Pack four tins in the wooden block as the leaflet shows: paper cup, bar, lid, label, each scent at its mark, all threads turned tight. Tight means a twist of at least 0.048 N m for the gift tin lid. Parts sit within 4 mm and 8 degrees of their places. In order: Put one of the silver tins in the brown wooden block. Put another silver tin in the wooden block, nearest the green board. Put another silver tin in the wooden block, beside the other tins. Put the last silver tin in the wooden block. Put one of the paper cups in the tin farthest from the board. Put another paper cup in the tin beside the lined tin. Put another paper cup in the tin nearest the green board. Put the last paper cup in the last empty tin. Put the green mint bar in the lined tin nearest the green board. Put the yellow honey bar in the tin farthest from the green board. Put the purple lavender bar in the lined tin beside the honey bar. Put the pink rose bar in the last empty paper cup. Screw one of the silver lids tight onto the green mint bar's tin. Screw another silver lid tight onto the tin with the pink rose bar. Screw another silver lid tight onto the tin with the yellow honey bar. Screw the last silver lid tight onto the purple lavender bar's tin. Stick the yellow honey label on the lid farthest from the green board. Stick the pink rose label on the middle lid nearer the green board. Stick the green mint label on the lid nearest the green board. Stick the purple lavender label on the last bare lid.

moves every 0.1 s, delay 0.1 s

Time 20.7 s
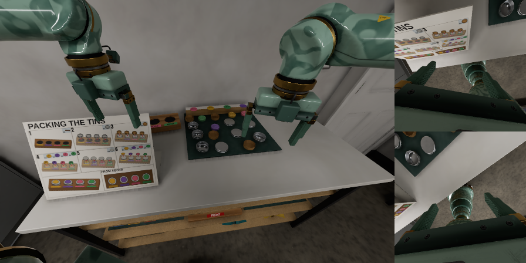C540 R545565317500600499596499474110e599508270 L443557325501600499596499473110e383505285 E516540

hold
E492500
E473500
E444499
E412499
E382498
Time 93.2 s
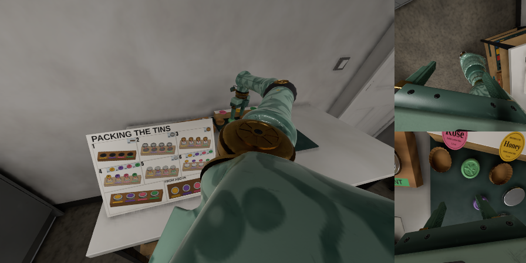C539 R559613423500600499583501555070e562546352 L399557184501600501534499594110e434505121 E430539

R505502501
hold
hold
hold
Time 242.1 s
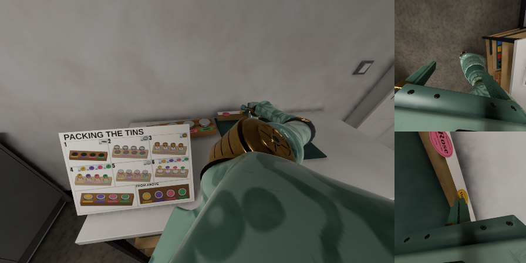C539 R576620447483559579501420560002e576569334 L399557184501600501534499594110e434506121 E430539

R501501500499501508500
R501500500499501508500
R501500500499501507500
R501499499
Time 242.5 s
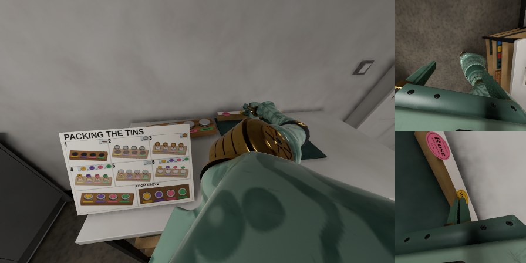C539 R576620447477557579509421561003e574572335 L399557184501600501534499594110e435506121 E430539

R501499499500501503500
hold
hold
R501499500500500498500
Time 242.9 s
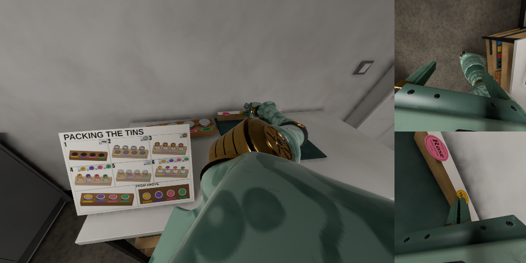C539 R576620447475557579512421561003e574573335 L399557184501600501534499594110e434506121 E430539

R501499500500500495500
R501499500501501493500
R501499500501502493500
R501499500501502494500
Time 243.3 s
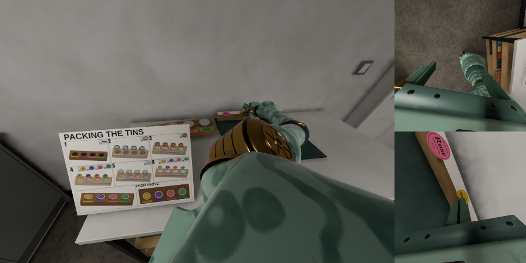C539 R576620447479558579507421560002e575571335 L399557184501600501534499594110e434506121 E430539

R501500500501501494500
R501500500501501493500
R501500500501501493500
R501500500501501493500
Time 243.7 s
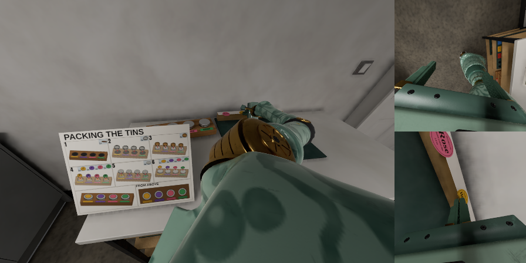C539 R576620447485559580498419559001e577568334 L399557184501600501534499594110e434506121 E430539

R501500500501501494500
R501499501501501493500e501478508
R500499501501501493500
R501499501501501492500e499476510
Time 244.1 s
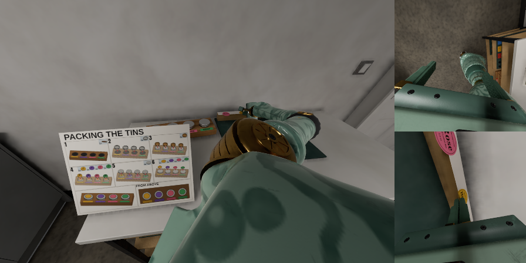C539 R576621447491559580491419558001e578563335 L399558184501600501534499594110e434506121 E430539

R500499501501500492500
R499500500501499492500e500498500
R499500500501499492500
R501501500500500492500
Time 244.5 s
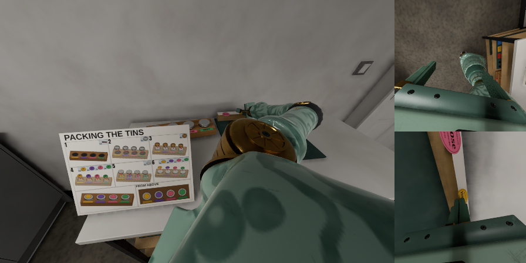C539 R576621447497558581483420557000e578557337 L399558184501600501534499594110e434506121 E430539

R501500500500500492500
R501500499501500492500
R500500500501500493500
R501499500501501495500
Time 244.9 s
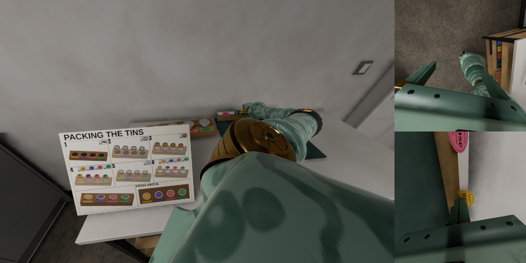C539 R576621446504557582473422556000e578562335 L399557184501600501534499594110e434506121 E430539

R501498500501500496500
hold
R500499500
hold
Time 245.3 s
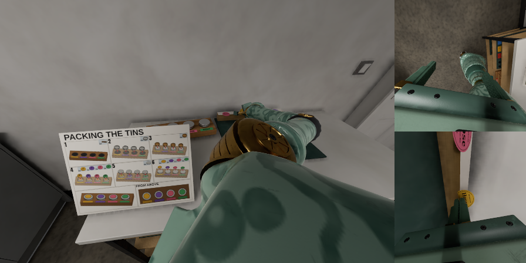C539 R576620447507556583469423555000e578565333 L399557184501600501534499594110e434506121 E430539

hold
R499483500
R496466498499500501500
R481458489497500502500
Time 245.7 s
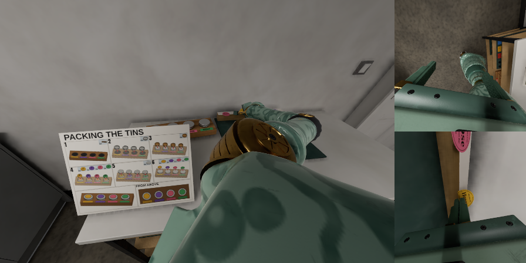C539 R576618447507556583469422555000e579564333 L399557184501600501534499594110e434506121 E430539

R464459479496499503500e514482486
R450470472496499503500e511493486
R443482468496499503500e507499490
R440493467496499503500e502503496
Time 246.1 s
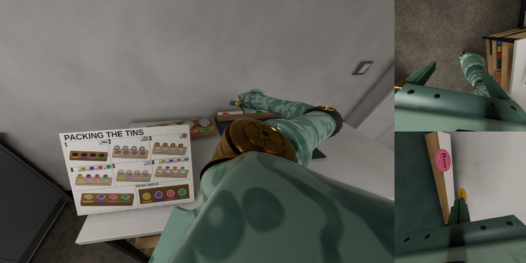C539 R563602439505560580471424559000e584556328 L399558184501600501534499594110e434506121 E430539

R438498467496499504500e498504502
R437501468495499504500e494503509
R435502469495499503500e489504516
R434503472495499503500e483502524
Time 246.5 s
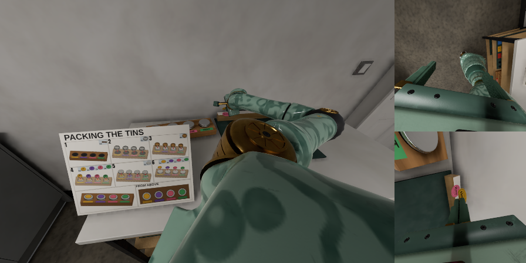C539 R539600425501564576474426563000e584557328 L399558184501600501534499594110e434506121 E430539

R433504474495499504500e479501528
R431504477495498504500e474497533
R431504480496498503500e466493538
R431504483496499503500e458489541
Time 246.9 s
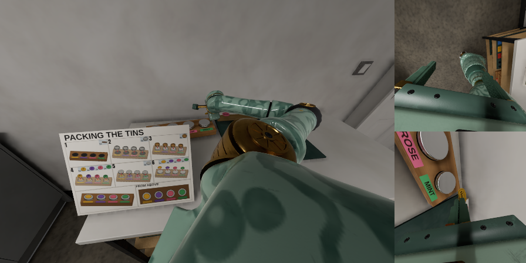C539 R511602414497569572477429567000e576558339 L399558184501600501534499594110e434506121 E430539

R430504486495499503500e453487540
R430505489495499503500e446484538
R430506491495499503500
R430505493496499504500
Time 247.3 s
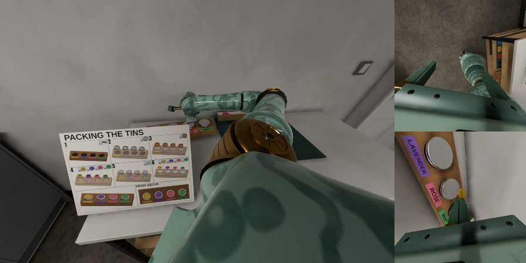C539 R483604408493573568478433571000e556552356 L399558184501600501534499594110e434506121 E430539

R430505495496499504500
R431506495496499504500
R433505495495498504500
R444504496496498503500e445488503
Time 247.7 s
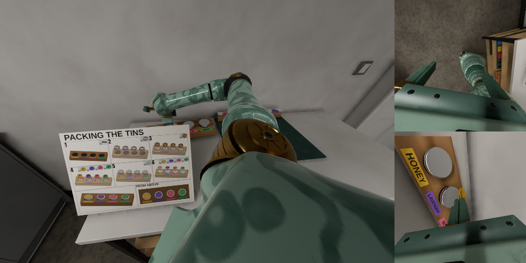C539 R454607406489577563481436574000e529543365 L399558184501600501534499594110e434506121 E430539

R458503497497499502500
R477500499
hold
hold
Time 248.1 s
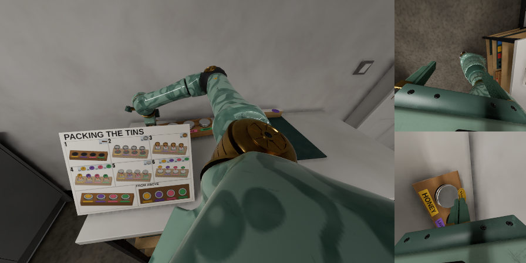C539 R436608405487579560482439577000e511539366 L399557184501600501534499594110e435506121 E430539

hold
R500500500
hold
hold
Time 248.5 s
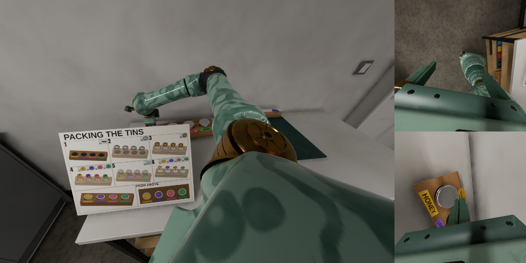C539 R436608405486579560482439577000e511539366 L399557184501600501534499594110e434506121 E430539

hold
hold
hold
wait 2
R502508498502501499500
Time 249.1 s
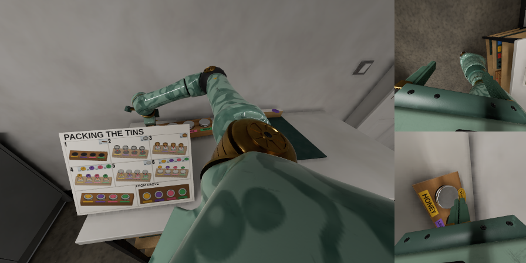C539 R436608405486579560482439577000e511539366 L399557184501600501534499594110e434506121 E430539

R504516496503503497500
R503518495499502497500e493508499
R501513496493501497500e496508500
R502509498485501496500e496501499
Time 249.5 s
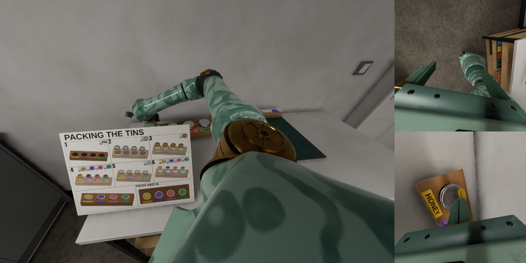C539 R437615403491581559481441579000e508542365 L399558184501600501534499594110e434506121 E430539

R501506498479500495500
R499503498475500495500
R501505498475500495500
R500503499475500495500
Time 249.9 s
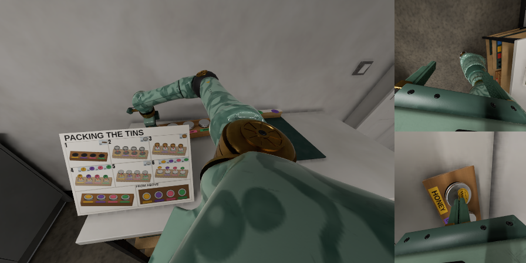C539 R437617403498594534479466592000e505542365 L399558184501600501534499594110e434506121 E430539

R500502499476499495500
R499501498481499497500
R500501498488500498500
R500502499494500499500
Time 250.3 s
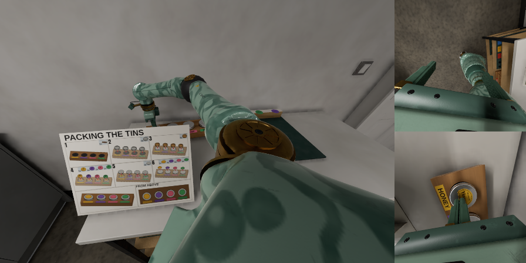C539 R437618403503600505477496597000e495545362 L399558184501600501534499594110e434506121 E430539

R500503500498500499500
R501504501
R501504501
hold
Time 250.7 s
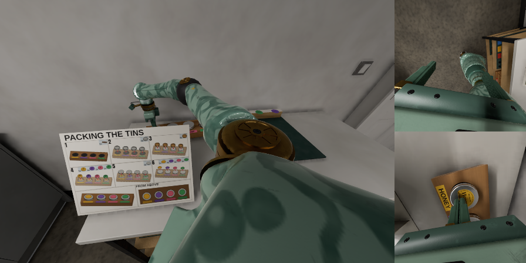C539 R437620403505600501477500597000e491547361 L399558184501600501534499594110e434506121 E430539

hold
hold
R501501500
R501502501
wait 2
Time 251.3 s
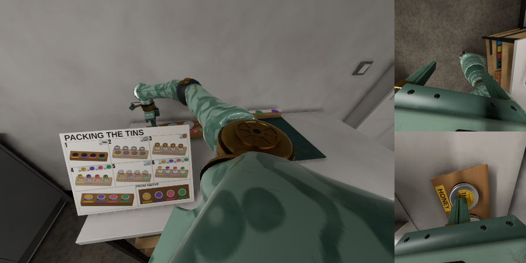C539 R437620403505600501477500597000e491547361 L399558184501600501534499594110e434506121 E430539

hold
R501504501500500500513
R501505501
R499504500500500503500
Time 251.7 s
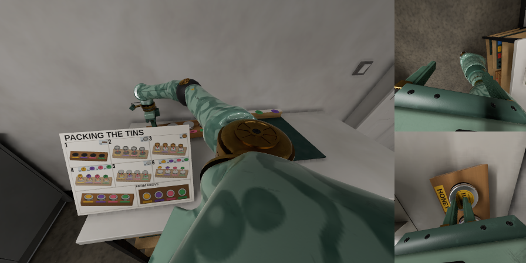C539 R437621403505600501477500597013e491548361 L399558184501600501534499594110e434506121 E430539

R498501499499500505529
R499501499499500504500
hold
hold
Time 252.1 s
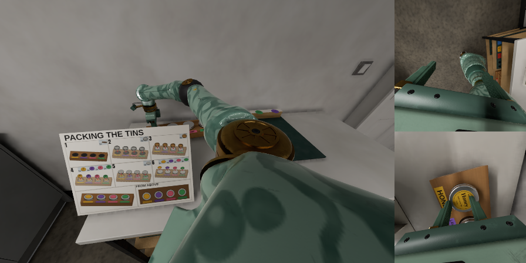C539 R437622403500600500477500597042e493548362 L399558184501600501534499594110e434506121 E430539

R500500500
R500498500
R501496499500500500471
R502496492
R504499487
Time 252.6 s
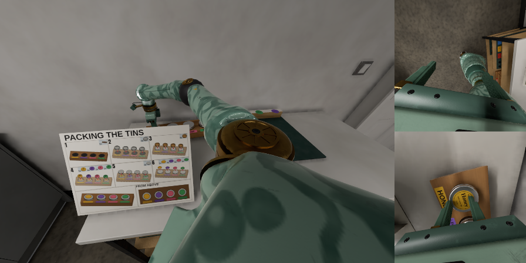C539 R437621403500600500477500597023e493548362 L399558184501600501534499594110e434506121 E430539

R503502489
R502504496
R500504499
hold
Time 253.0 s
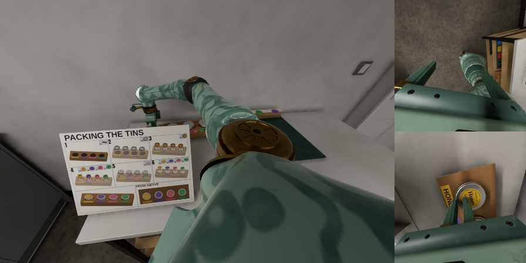C539 R438622399500600500477500597013e497547363 L399558184501600501534499594110e434506121 E430539

R500499500
R499496502
R492496510
R486498516
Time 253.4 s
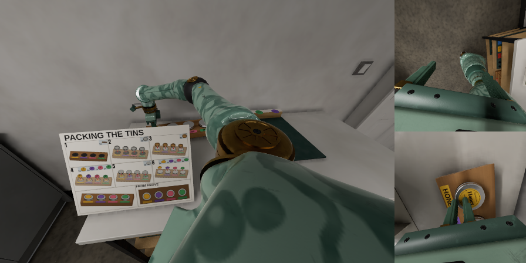C539 R437621400500600500477500597013e497547363 L399558184501600501534499594110e434506121 E430539

R489503512
R496505505
R501504501
hold
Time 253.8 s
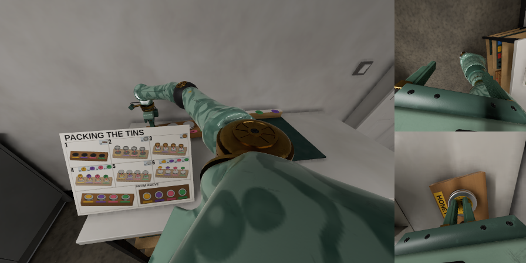C539 R434622404500600500477500597013e488550360 L399558184501600501534499594110e434506121 E430539

R501499500500500500500
R502497501
R511496503
R519498504
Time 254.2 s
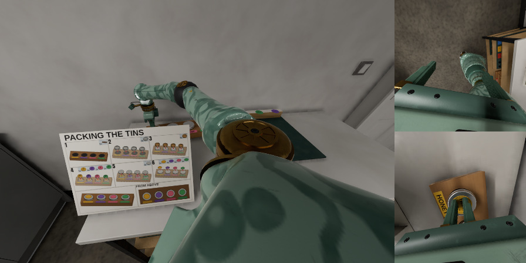C539 R434621404500600500477500597013e489549360 L399558184501600501534499594110e434506121 E430539

R516502503
R507505502
hold
hold
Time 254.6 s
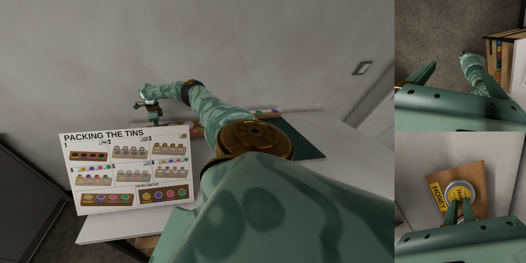C539 R439622406500600500477500597014e494549362 L399558184501600501534499594110e434506121 E430539

hold
hold
R508491504504500501500e515489506
R520482510510501501500
R539481520517502503500
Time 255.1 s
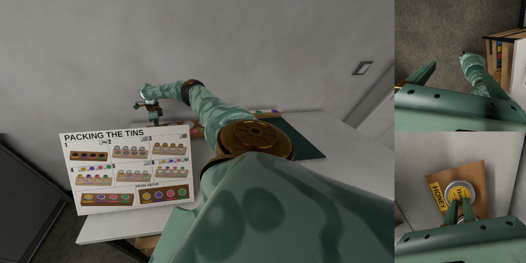C539 R440621406500600502477498597013e496547363 L399558184501600501534499594110e434506121 E430539

R555486527522502504514
R562492529524502504500
R563495529524501504500
R562496529525501504500
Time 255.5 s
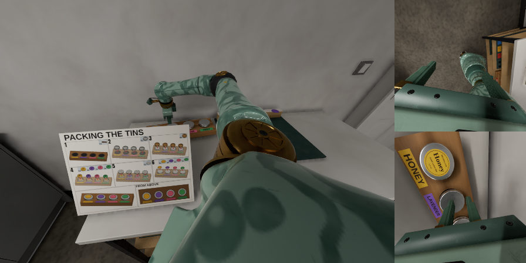C539 R460615416495595530481469593027e524544366 L399558184501600501534499594110e434506121 E430539

R564495530525502504500
R564495530525502505500
R564494530526501505500e552511475 Le500500500
R563494529526501504500e546512473
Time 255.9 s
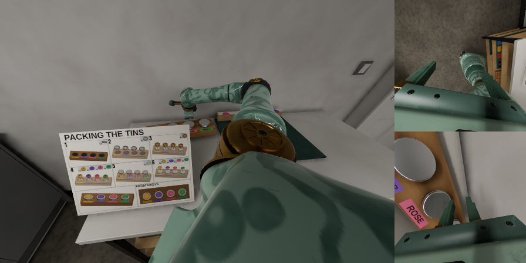C539 R485613428490579561486438577027e550548359 L399558184501600501534499594110e434506121 E430539

R561494527525501504500e539515473 Le500500500
R551495522520501504500e529515477
R538496516515501503500
R521498509509500501500
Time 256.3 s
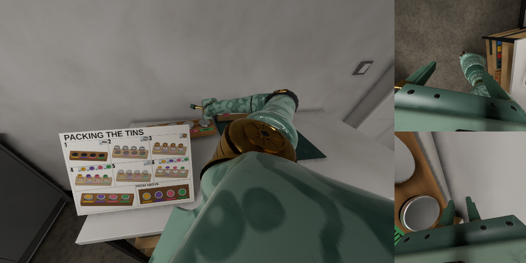C539 R509610439486554583492416553027e566553349 L399558184501600501534499594110e434506121 E430539

hold
hold
hold
B498499499
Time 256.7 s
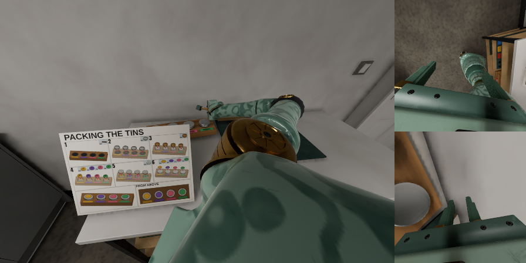C539 R515610441486547587492412546027e569555346 L399557184501600501534499594110e434506121 E430539

R500499500 B491495498
B481490497
B471485496
B465481494
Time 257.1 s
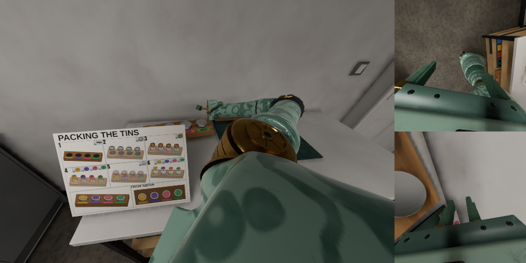C539 R515610441486547587492412546027e568555346 L399558184501600501534499594110e434506121 E430539

B462479493
B462479493
B464481494
B470484495
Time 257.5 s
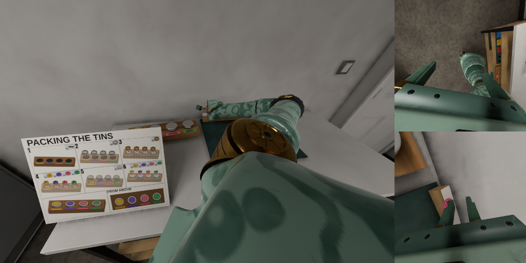C539 R515610441486547587492412546027e567555346 L399557184501600501534499594110e432506120 E430539

B479489496
B489495498
hold
hold
